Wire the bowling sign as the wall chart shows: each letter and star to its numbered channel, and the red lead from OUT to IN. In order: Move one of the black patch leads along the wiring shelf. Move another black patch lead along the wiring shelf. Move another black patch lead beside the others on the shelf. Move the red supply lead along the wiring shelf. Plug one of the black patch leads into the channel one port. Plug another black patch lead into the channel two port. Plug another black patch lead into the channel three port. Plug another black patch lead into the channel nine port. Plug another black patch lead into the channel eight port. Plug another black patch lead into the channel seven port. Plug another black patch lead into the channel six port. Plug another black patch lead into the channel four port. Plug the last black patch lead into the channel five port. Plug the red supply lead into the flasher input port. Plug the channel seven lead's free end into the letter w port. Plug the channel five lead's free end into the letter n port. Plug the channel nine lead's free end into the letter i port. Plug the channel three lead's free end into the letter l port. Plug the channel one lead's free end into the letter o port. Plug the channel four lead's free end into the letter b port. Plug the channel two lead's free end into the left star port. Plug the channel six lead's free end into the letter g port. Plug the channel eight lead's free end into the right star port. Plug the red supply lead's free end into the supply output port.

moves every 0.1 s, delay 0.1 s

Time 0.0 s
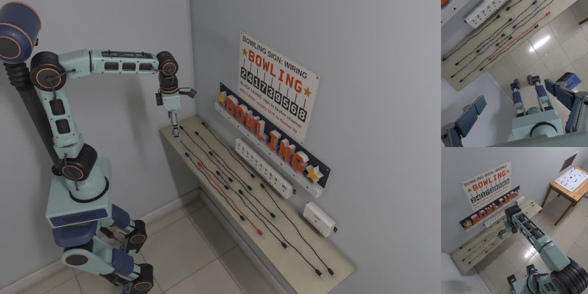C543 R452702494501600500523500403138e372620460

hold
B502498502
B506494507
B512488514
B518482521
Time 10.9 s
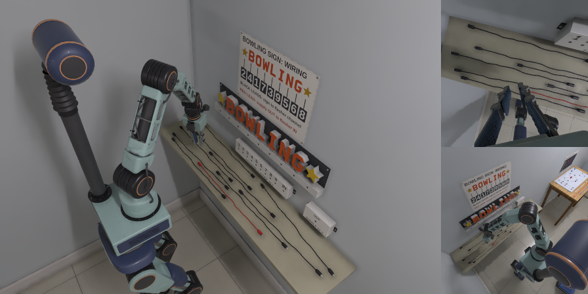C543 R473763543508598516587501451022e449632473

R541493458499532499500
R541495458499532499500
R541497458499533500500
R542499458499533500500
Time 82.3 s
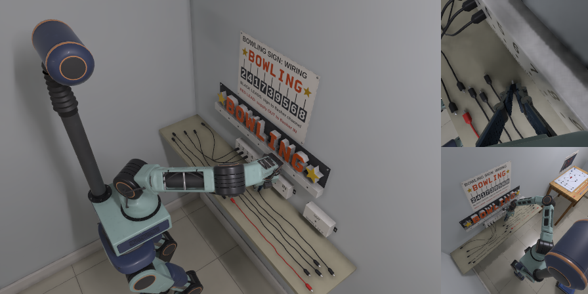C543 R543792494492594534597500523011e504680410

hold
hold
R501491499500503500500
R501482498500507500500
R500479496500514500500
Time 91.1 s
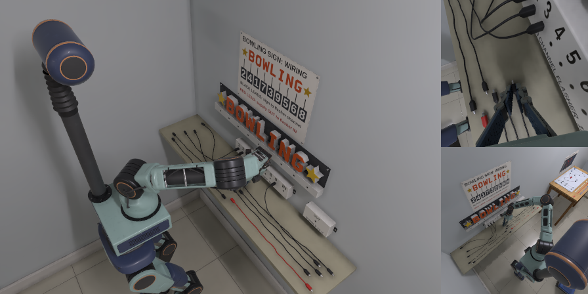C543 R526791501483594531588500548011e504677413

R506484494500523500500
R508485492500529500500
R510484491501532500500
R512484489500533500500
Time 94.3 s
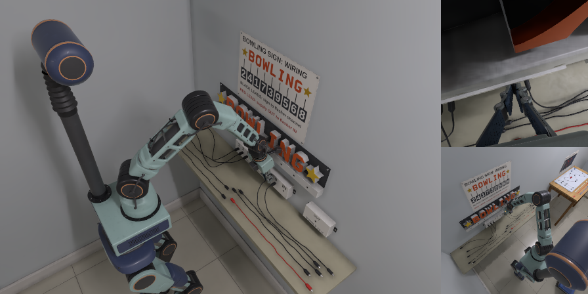C543 R551772493530594518555499416011e482643444

R499500501
R499499501501500499500
R497490499
R495480496500498500500
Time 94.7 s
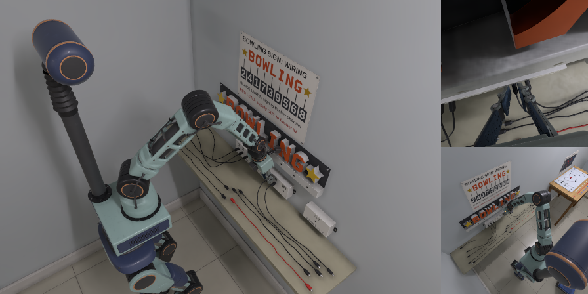C543 R551771493530593519555500416022e482643443

R491478495500489500500
R488482496500479500500
R483489495500472501500
R479494495500469501500
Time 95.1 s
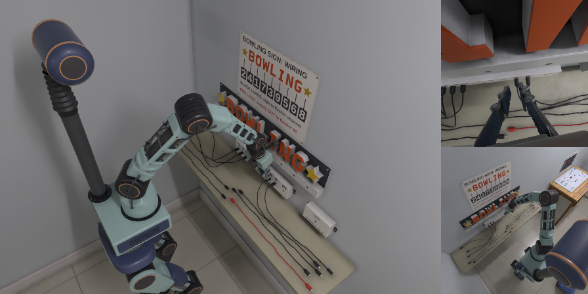C543 R546762491526593525571499430022e478639434

R478502496501468500500
R478508497501467500500
R480512497500467501500
R481515497500467501500
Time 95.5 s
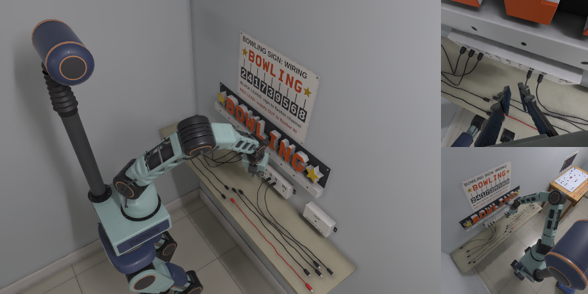C543 R536764489511593534596499472022e481644416

R483518498500467501500
R485519499500468500500
R487519499500468500500
R489519498500468501500
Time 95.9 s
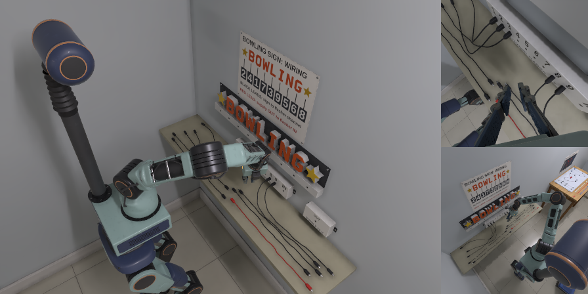C543 R529772489493594534598499521022e489657406

R492517499500472501500
R494516500500477500500
R496517500500485499500
R497518499500492500500e508516500
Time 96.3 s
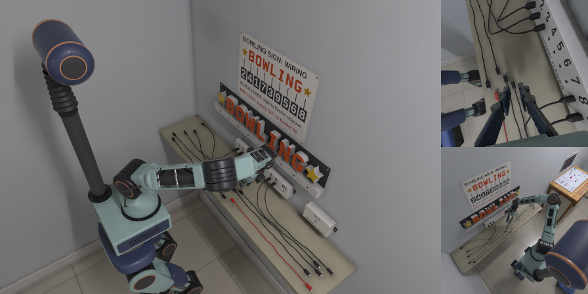C543 R526779488480594529582500557022e497669405

R498511499
hold
hold
hold
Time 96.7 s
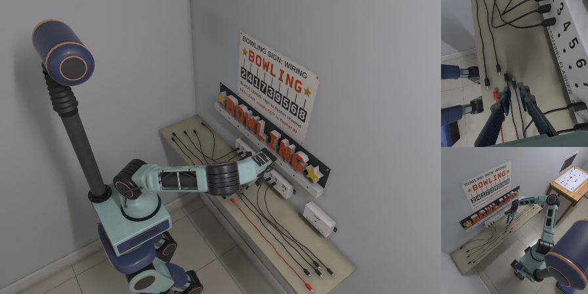C543 R525783488478594528580500560022e499673405

R504506498500502500496
R507513496500504500500
R506516496500504500500
R504515497
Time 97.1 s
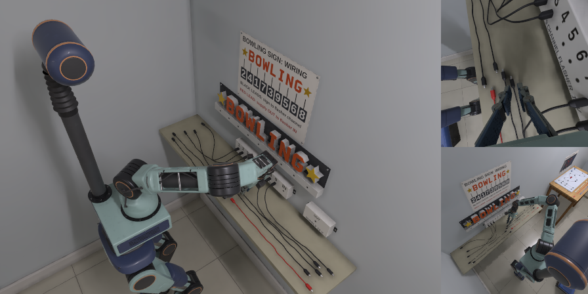C543 R527787487479594529582501557018e500675405

R502511498
R500508499
R497504499
R494501499
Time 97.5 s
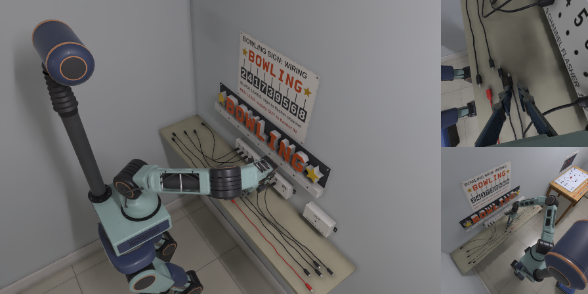C543 R528791486480594529583501556018e501678405

R494500502
R494500507
R494500510
R495500509
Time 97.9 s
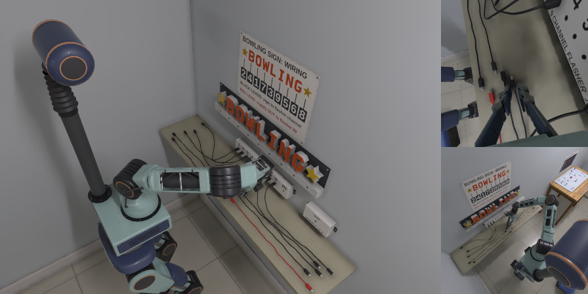C543 R525791488480594529583500556018e501677405

R497501505
R499502502
hold
hold
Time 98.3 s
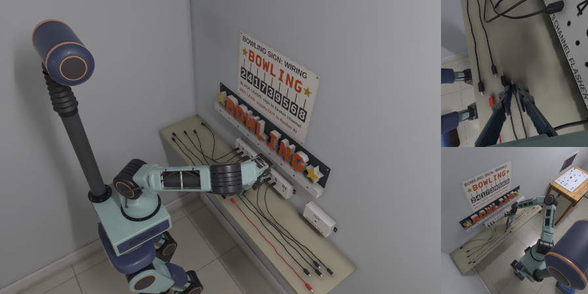C543 R524792490480594529583500556018e501676407

hold
R501500499500500500482
hold
R500501499
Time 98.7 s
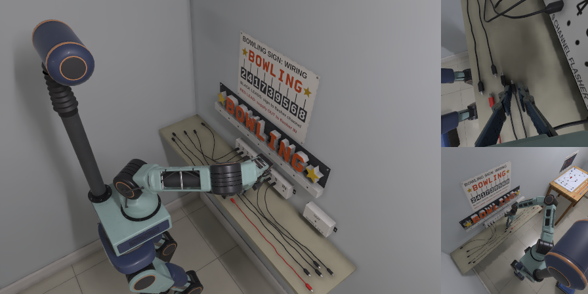C543 R524792490480594529583500556012e501676407

hold
hold
hold
hold
R500492500500502500500
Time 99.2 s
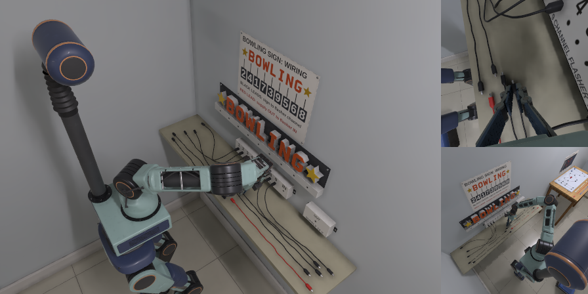C543 R524792490480594529583500556011e501677407

R501483500500505500500
R502481501500513500500
R503485502500520500500e489479498
R505486502500525500500
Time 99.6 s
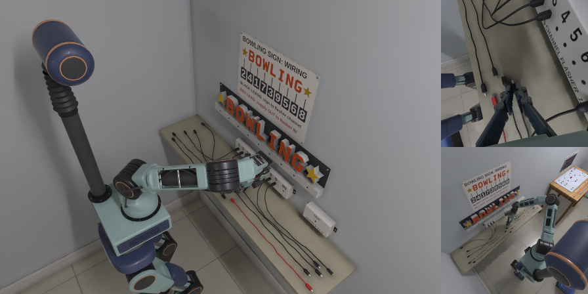C543 R524786490483594531588500548011e498671406

R507485502500529500500
R508485503500530500500
R510485503500530500500
R511485503500530500500
